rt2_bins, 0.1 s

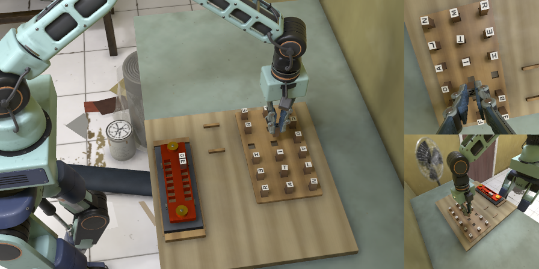R 630 15 109, 0 0 -100, -100 -4 0, 14. Base. Camera 324 -823 1162, 9 62 -78, 99 -15 0

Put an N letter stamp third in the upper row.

0 116 124 131 128 128 128 255 128 128 128
